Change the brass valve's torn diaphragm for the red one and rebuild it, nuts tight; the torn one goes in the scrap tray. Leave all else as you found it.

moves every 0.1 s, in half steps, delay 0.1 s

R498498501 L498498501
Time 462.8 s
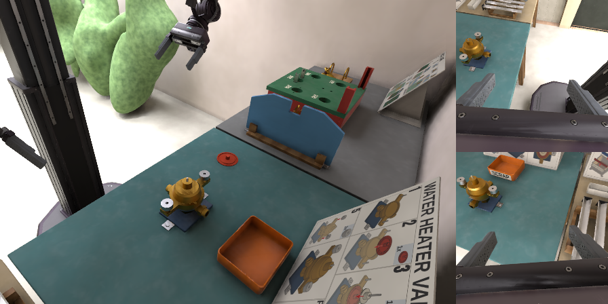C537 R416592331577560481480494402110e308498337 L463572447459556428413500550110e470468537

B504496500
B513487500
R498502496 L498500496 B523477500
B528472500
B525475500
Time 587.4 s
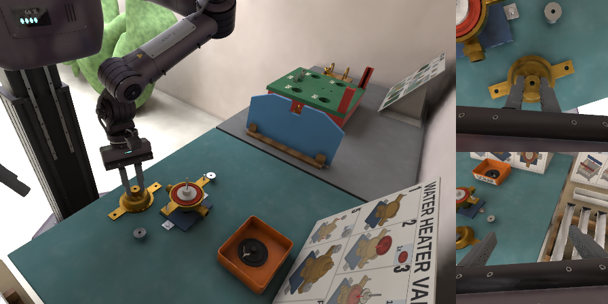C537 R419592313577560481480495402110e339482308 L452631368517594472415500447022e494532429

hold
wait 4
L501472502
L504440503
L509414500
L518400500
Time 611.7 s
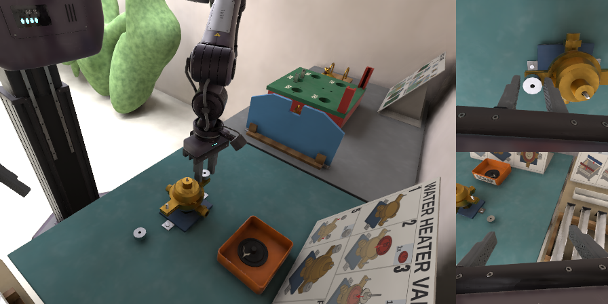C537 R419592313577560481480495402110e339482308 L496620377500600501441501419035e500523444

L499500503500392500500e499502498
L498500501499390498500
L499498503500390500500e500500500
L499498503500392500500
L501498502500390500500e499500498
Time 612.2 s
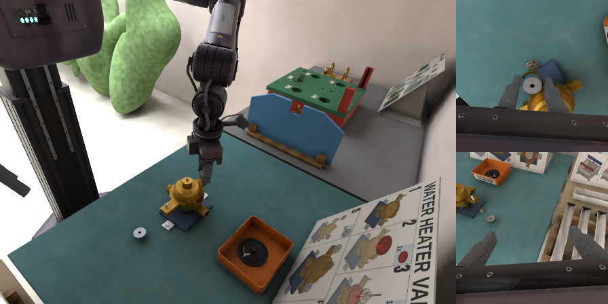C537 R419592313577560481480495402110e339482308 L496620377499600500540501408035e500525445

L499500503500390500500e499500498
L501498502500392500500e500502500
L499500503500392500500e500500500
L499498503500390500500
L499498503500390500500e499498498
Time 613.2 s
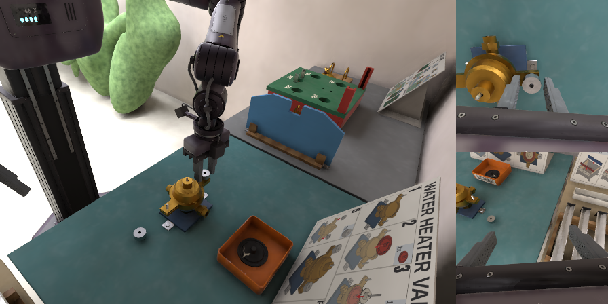C537 R419592313577560481480495402110e339482308 L496619377500600500561500579035e500528447

hold
L499498503500500500465
hold
hold
hold
hold
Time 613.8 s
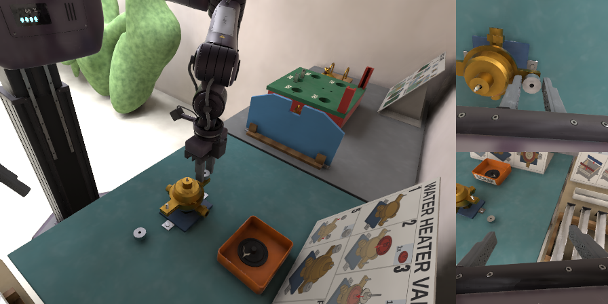C537 R419592313577560481480495402110e339482308 L496619377500600499553501585026e500528447

hold
L500500504500508500500
L500500504500546500500
L499500503500588500500e500482491
L499500503500606500500
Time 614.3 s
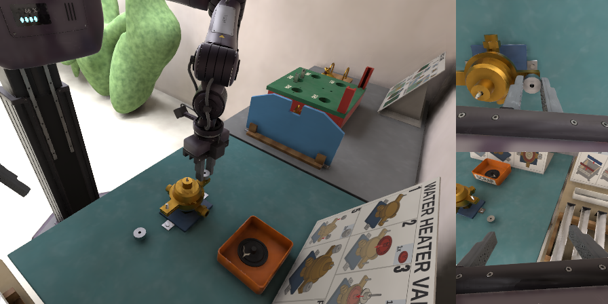C537 R419592313577560481480495402110e339482308 L496619377500600500572501569025e500528447

L499500503500610500500e499474489
L499500503500610500500
L500500504500608500500
L500500504500610500500
L500500504500610500500e498474487
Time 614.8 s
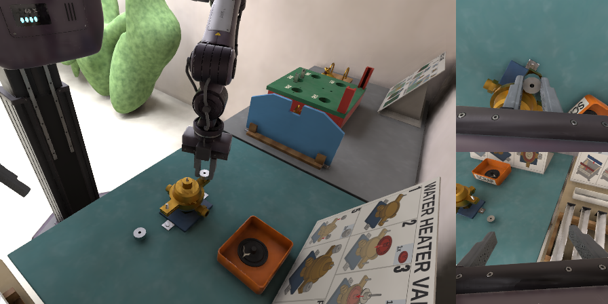C537 R419592313577560481480495402110e339482308 L496620377499600500596501473025e500521445

L500500504500608500500
L499500503500610500500
L499500503500610500500e495470485
L499500503500608500500
L499500503500610500500
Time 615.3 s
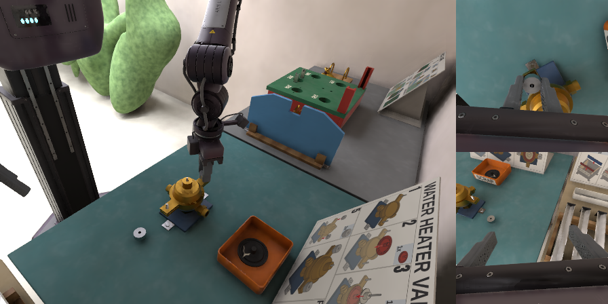C537 R419592313577560481480495402110e339482308 L496620377500600501524501403025e499514441

L499500503500610500500
L500500504500610500500
L500500504500608500500e495486489
L499500503500608500500e498494496
L499500503500610500500e498496496
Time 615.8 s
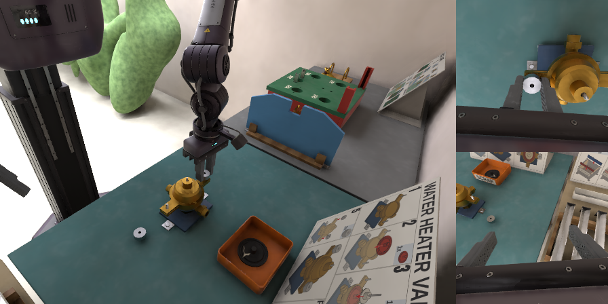C537 R419592313577560481480495402110e339482308 L496620377500600501428501430025e497508438

L499500503500610500500e500504496
L499500503500610500500
L499500503500610500500e499498498
L499500503500608500500e502506504
L500500504500608500500e502506504
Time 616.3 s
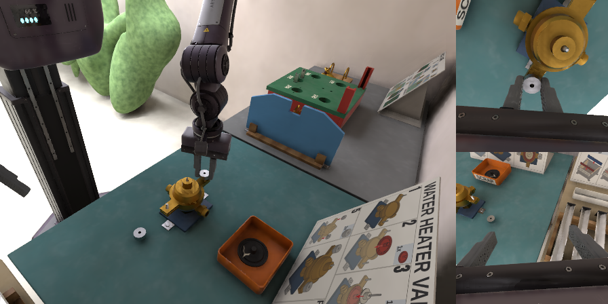C537 R419592313577560481480495402110e339482308 L496620377501600500404501528025e497507438

L499500503500610500500e501508497
L499500503500610500500
L499500503500602500510
L499500503500564500500
hold
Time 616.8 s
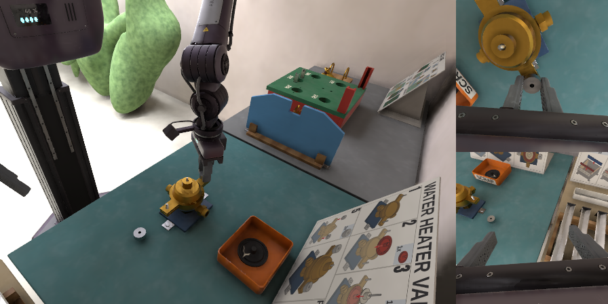C537 R419592313577560481480495402110e339482308 L496620377500600500469500595025e496505437

hold
hold
hold
L499498503500454500500
L499500503500408500500
L502500504500392500500
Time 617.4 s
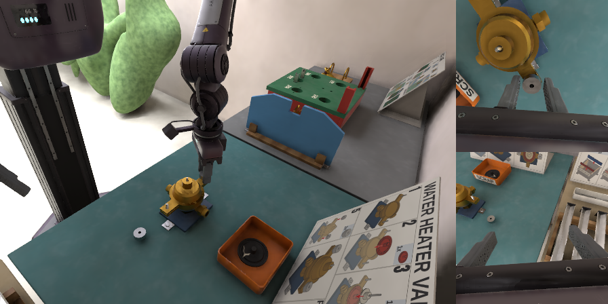C537 R419592313577560481480495402110e339482308 L495620377500600500459500591035e496506437

L502498504500392500500
L499498503500390500500
L498500501499390498500
L499500503499392498500e503524505
L499498503500392500500
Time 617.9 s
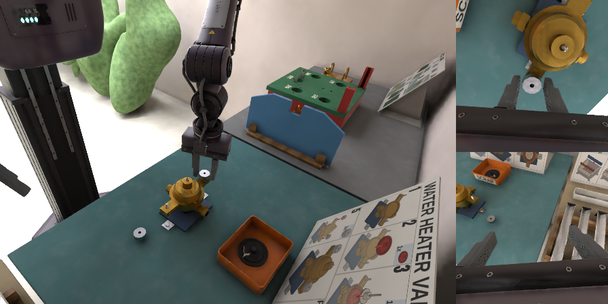C537 R419592313577560481480495402110e339482308 L496620377501600500401501510035e499514441

L499498503500390500500
L499498503500390500500
L499500503500390500500
L499500503500390500500
L501500502500392500500e499522503
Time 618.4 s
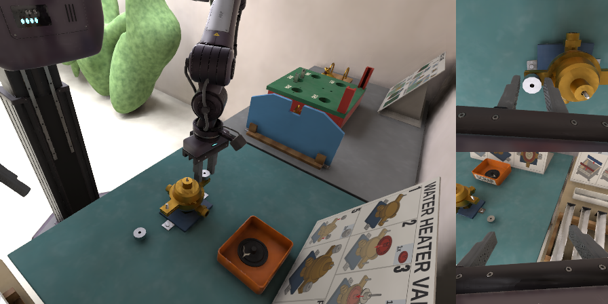C537 R419592313577560481480495402110e339482308 L496620377500600501441501419035e499522444

L499498503500392500500
L499498503500392500500e500502500
L499500503500390500500
L501498502499390498500e500500496
L499500503500390500500e499496498
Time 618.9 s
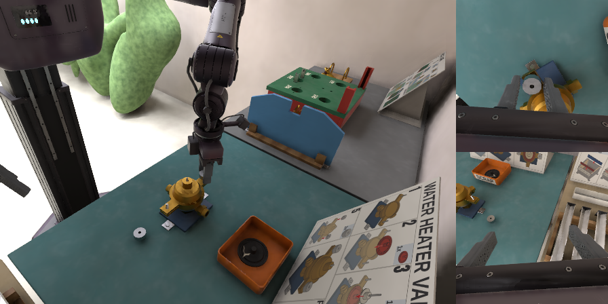C537 R419592313577560481480495402110e339482308 L496620377499600500540501408035e500525445

L498498501500392500500
L499498503500392500500e500502496
L499500503500390500500
L499498503498390501500e500504500
L500500504498392501500e500498500
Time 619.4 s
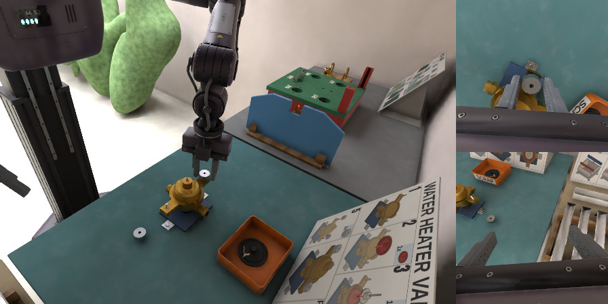C537 R419592313577560481480495402110e339482309 L496620376500600500599500489035e500526446

L499498503500392500500e499502498
L499498503500390500500e500498496
L498498501500398500500
L499498503500436500500
hold
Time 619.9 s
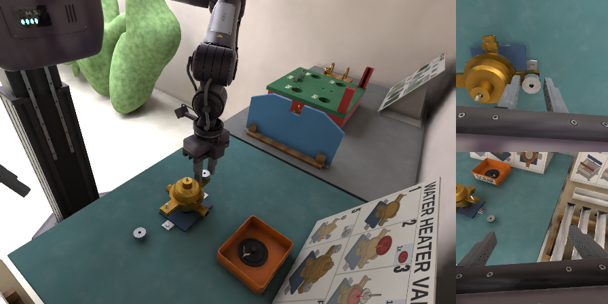C537 R419592313577560481480495402110e339482309 L496620377500600499561500579035e500526446

hold
L499500503500500500465
hold
hold
L499498503
hold
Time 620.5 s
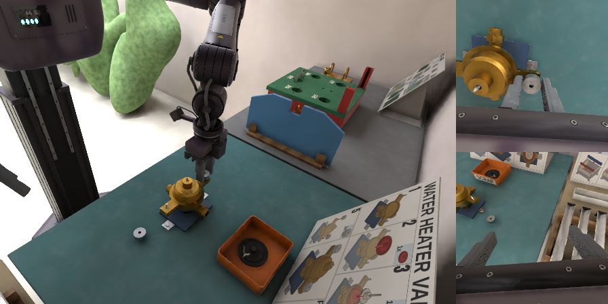C537 R419592313577560481480495402110e339482309 L496620377500600500553500585026e500527446

hold
L499498503498508501500
L499498503500548500500
L499498503500588500500e499480494
L499498503500606500500
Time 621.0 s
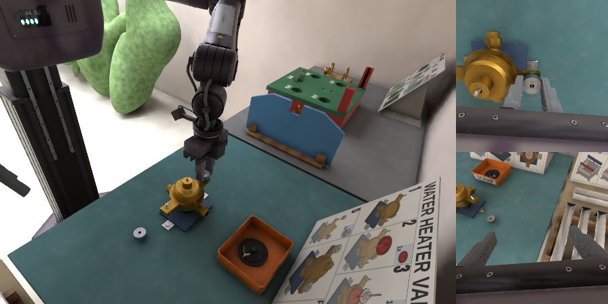C537 R419592313577560481480495402110e339482309 L496620377500600500566500575025e500526446

L499498503500610500500
L499498503500608500500e498476487
L499498503500610500500
L499498503500610500500e498472487
L499498503500610500500
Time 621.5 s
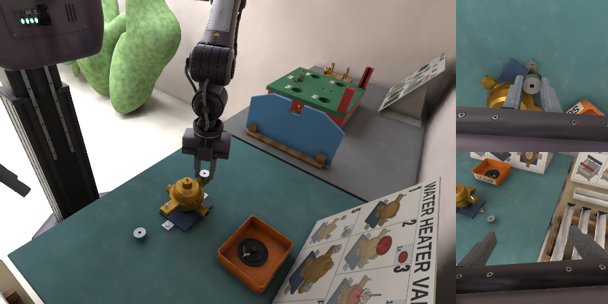C537 R419592313577560481480495402110e339482308 L496620377500600500598500482025e500520444

L499498503500608500500
L499498503500608500500e494472483
L499498503500610500500
L499498503500610500500
L499498503500610500500e491470482
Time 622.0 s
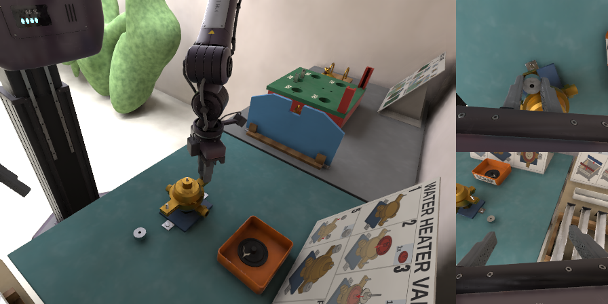C537 R419592313577560481480495402110e339482308 L496620377499600500534500406025e498512440

L500498504500608500500e493478486
L500498504500608500500e496490493
L499498503500610500500e499500498
L499498503500610500500e499500498
L499498503500610500500e499502494
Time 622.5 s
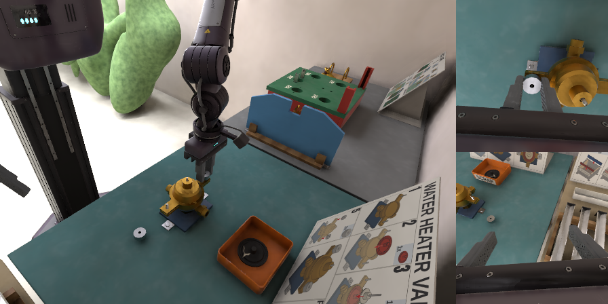C537 R419592313577560481480495402110e339482308 L496620377500600501436500423025e497508438

L499500503499610498500e500504496
L499500503499608498500e500500500
L500500504500610500500e500504500
L500500504500610500500e502502504
L500500504500608500500e500498500
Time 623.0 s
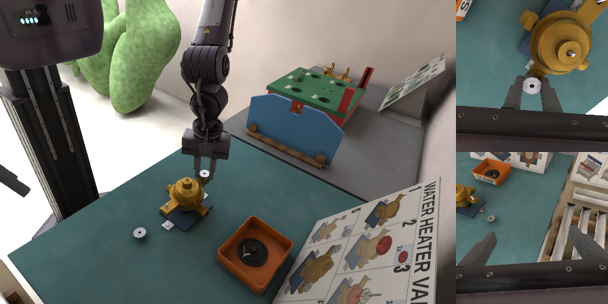C537 R419592313577560481480495402110e339482308 L496620377500600500402500518025e497508438

L499500503500608500500e501500502
L499500503500610500500
L499500503500602500510
L499500503500564500500
hold
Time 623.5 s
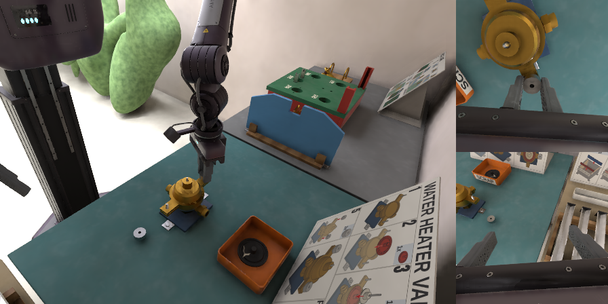C537 R419592313577560481480495402110e339482308 L496620377500600500463500593025e496505437

hold
L501498502
hold
hold
L499498503
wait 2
L499500503498454501500
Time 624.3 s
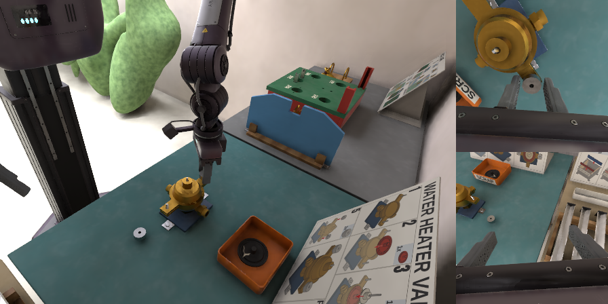C537 R419592313577560481480495402110e339482308 L496620377500600500472500596035e496505436

L499500503498408501500
L500500504500392500500
L501498502500392500500
L499498503500390500500
L499498503500390500500
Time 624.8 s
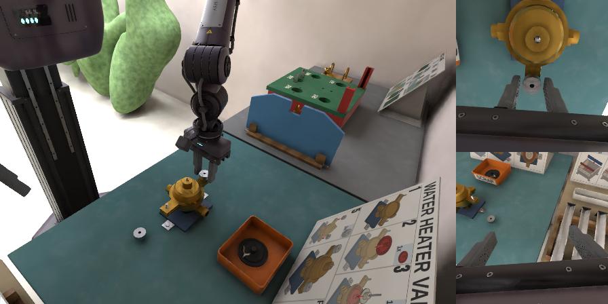C537 R419592313577560481480495402110e339482308 L496620377500600500414500550035e498511440

L499500503500390500500
L499500503500392500500
L499500503500392500500
L499498503500390500500e502522504
L499498503500390500500
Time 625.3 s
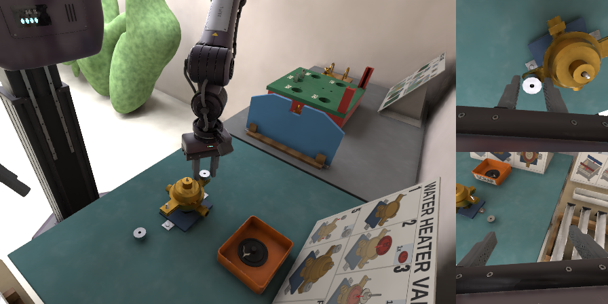C537 R419592313577560481480495402110e339482308 L496620377500600500413500451035e499519443

L501498502500392500500
L499500503500392500500
L499500503500390500500
L499498503500390500500e499502498
L499498503500392500500
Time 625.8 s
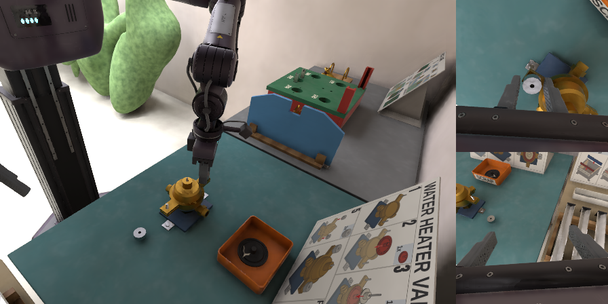C537 R419592313577560481480495402110e339482308 L496620377500600500500500400035e500526446

L498498501500392500500e499500494
L500502504500390500500e500496496
L501498502500390500500
L499498503500390500500e499502498
L499498503500390500500
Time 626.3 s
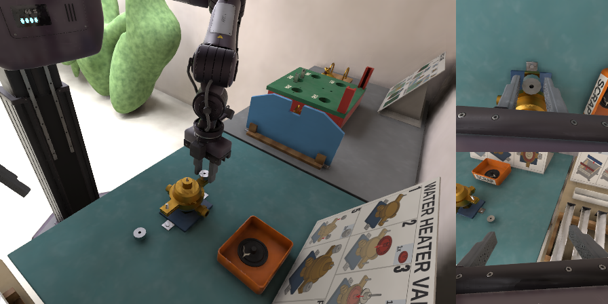C537 R419592313577560481480495402110e339482308 L496620377499600500586501449035e500526446

L498498501500392500500e499500498
L497500504500392500500e500500500
L499498503498390501500e501498502
L501498502498390501500e500502500
L501498502500398500500
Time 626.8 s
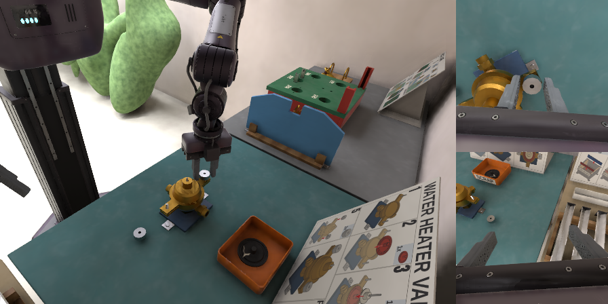C537 R419592313577560481480495402110e339482308 L496620377500600499587501549035e500526446

L499500503500438500500
L499500503500480500500
L499498503
L499498503500500500465
hold
hold
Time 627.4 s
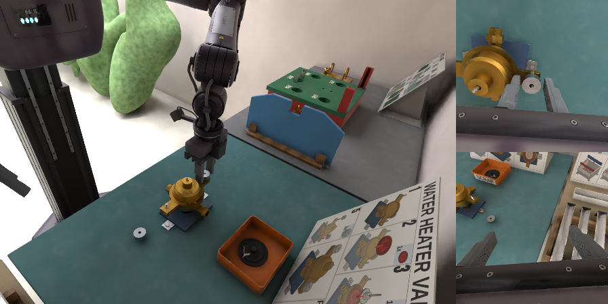C537 R419592313577560481480495402110e339482308 L496620377500600500553500585035e500528447

hold
hold
hold
L500498504500508500500
L500498504500544500500e500488496
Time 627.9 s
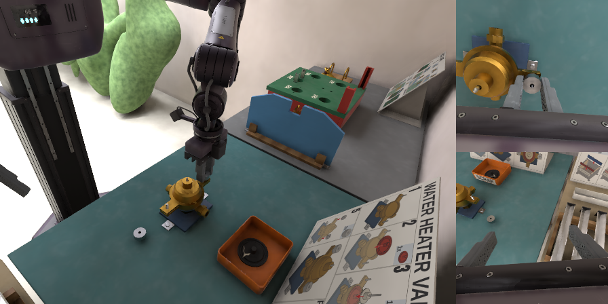C537 R419592313577560481480495402110e339482308 L496620376500600500554500584025e500528447

L499498503500584500500
L499498503500602500500e499474489
L500498504500606500500
L500500504500604500500
L500500504500604500500
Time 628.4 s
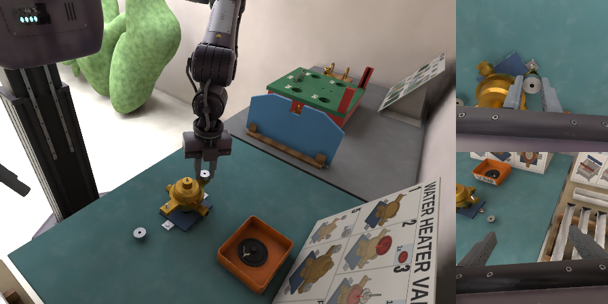C537 R419592313577560481480495402110e339482308 L496620376500600500599500517025e500523445

L500500504500606500500e497472486
L500500504500606500500
L500500504500604500500
L500500504500604500500
L500500504500606500500e494472483
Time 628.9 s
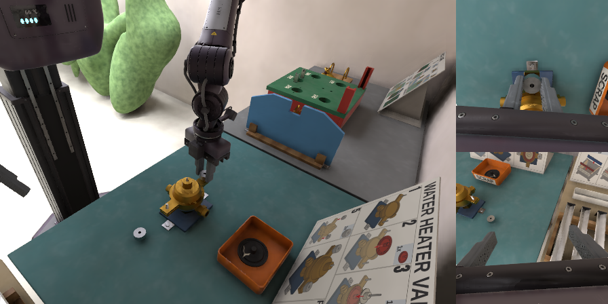C537 R419592313577560481480495402110e339482308 L495620376499600500568501426025e499516442

L500500504500606500500
L502500504500604500500
L502500504500604500500
L502500504500604500500
L502500504500606500500e495488489
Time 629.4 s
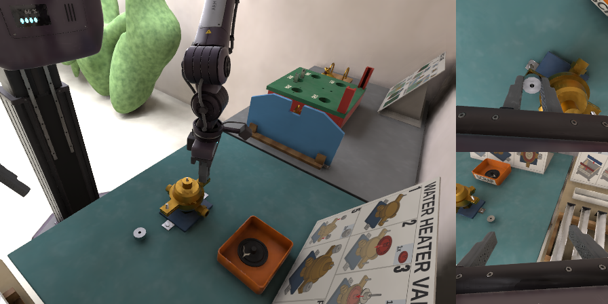C537 R419592313577560481480495402110e339482308 L495620377500600501474501403025e497509439

L502500504500606500500e499498498
L501500502500604500500e500500500
L501500502500604500500e500504496
L501500502500606500500e501506497
L501500502500606500500
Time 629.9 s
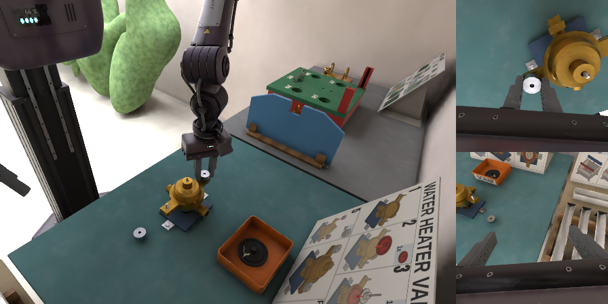C537 R419592313577560481480495402110e339482308 L496620377500600501404501470025e497508438

L499500503500604500500e500502500
L499500503500604500500e504508507
L499500503500606500500e502502504
L499500503500606500500e501502502
L499500503500598500500
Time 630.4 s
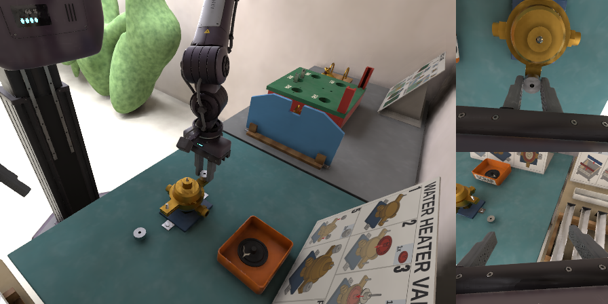C537 R419592313577560481480495402110e339482308 L496620377501600500424500565025e497508438

L499500503500562500500
hold
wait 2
L499500503500504500513
hold
hold
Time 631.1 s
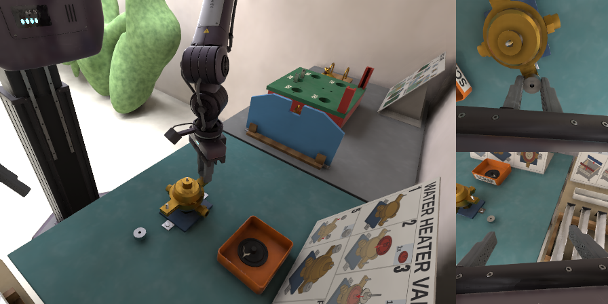C537 R419592313577560481480495402110e339482308 L496620377501600500451500587025e496507438

hold
hold
hold
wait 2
L499474503498494501500
L497452499498486501500
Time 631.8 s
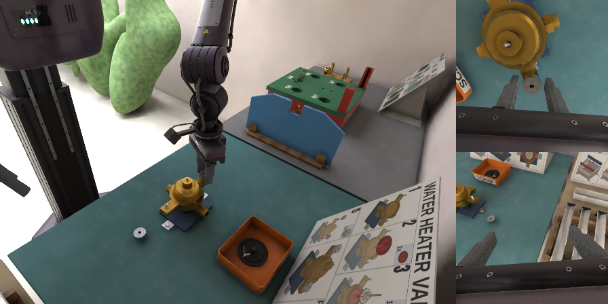C537 R419592313577560481480495402110e339482308 L496620377501600500453500588038e496507437

L488446490500476500500
L477452480500466500500
L469462471500462500500
L465474466500462500500
L461482464500462500500
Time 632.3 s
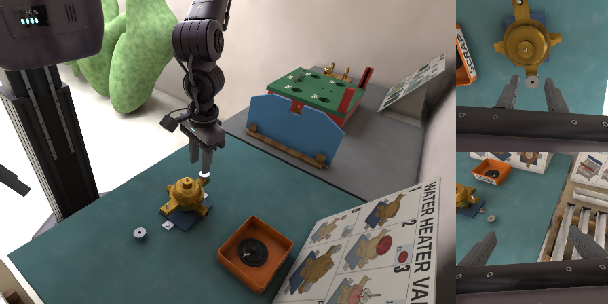C537 R419592313577560481480495402110e339482308 L491608372501600499432501574038e496502438

L460486462500462500500
L460490462500462500500
L459496460500462500500
L459502460500460500500
L459504460500460500500
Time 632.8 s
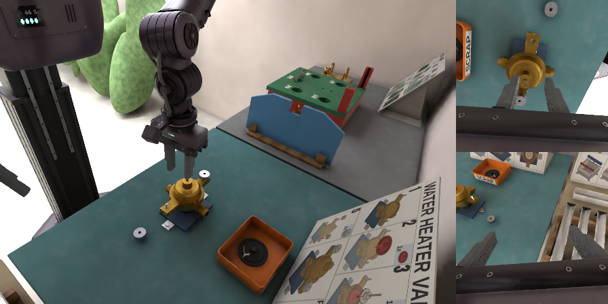C537 R419592313577560481480495402110e339482308 L481605361501600500410501544038e492505428

L460510462500462500500
L460514462498462501500
L462520465498462501500
L465524466500462500500
L468532469500462500500
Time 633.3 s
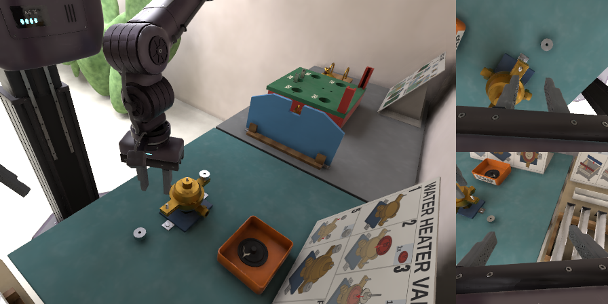C537 R419592313577560481480495402110e339482308 L470609349500600500400500508038e486512416

L472540472497462499500
L477546478497462499500
L481550485500462500500
L489550492500464500500
L494544496497470499500
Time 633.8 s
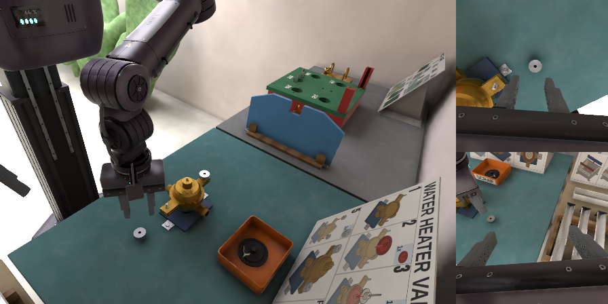C537 R419592313577560481480495402110e339482308 L463620342500600501404500471038e480522408

L496526502498482501500
L500508504500494500500
hold
hold
L499516503
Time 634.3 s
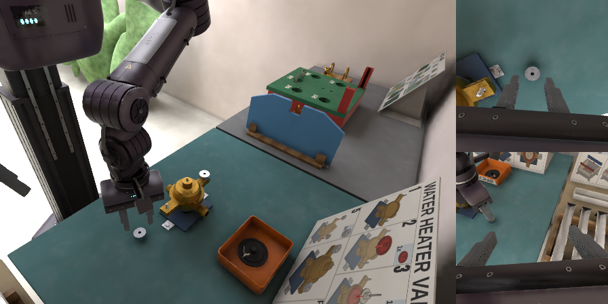C537 R419592313577560481480495402110e339482308 L462627341500600500410500457038e478527407

L501534502
L499536503
L499528503
L499524503
L499518503
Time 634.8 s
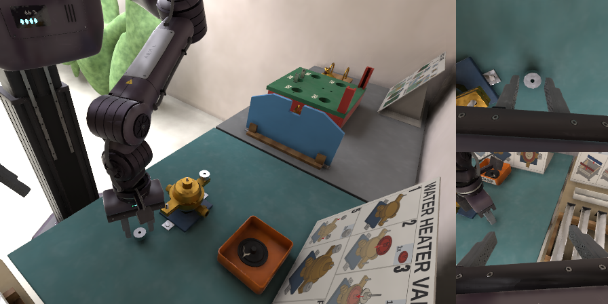C537 R419592313577560481480495402110e339482308 L462634341500600500410500457038e477532406

L499508503
hold
hold
L499498503500500500462
hold
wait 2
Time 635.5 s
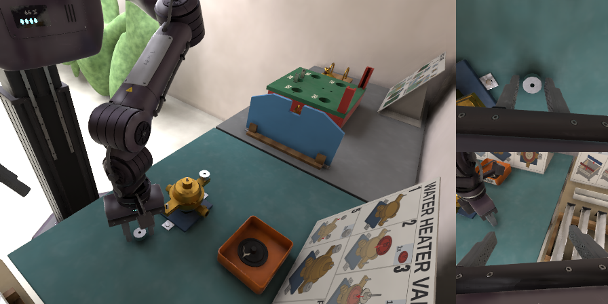C537 R419592313577560481480495402110e339482308 L462637341500600500410500457038e476533405

hold
hold
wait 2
L500482504500488500500
L502464504500476500500
L504458503500470500500
